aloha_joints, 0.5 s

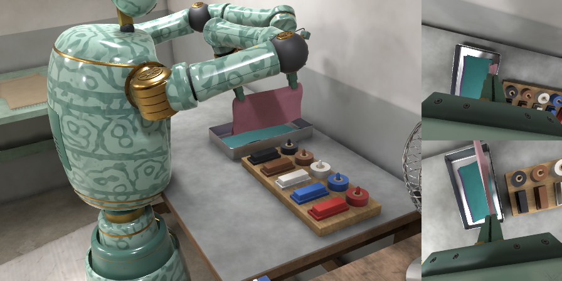R joints 113 22 -89 125 125 -113 141, 401 -48 195, 26 -1 -96, -1 -100 1, 2. L joints 113 -4 -98 60 -116 101 -149, 590 -50 191, 18 -1 -98, -2 -100 1, 2. Torso joints 257. Base. Camera -170 -1169 689, 34 82 -45, 91 -42 -8
[1.973, -0.061, -1.703, 1.043, -2.018, 1.759, -2.602, 0.02, 1.972, 0.387, -1.545, 2.186, 2.177, -1.974, 2.453, 0.02, 0.257, 0.000, 0.000, 0.000]

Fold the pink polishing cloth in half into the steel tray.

[1.973, -0.061, -1.703, 1.043, -2.019, 1.758, -2.601, 0.02, 1.972, 0.387, -1.545, 2.186, 2.178, -1.974, 2.452, 0.01, 0.257, 0.000, 0.000, 0.000]
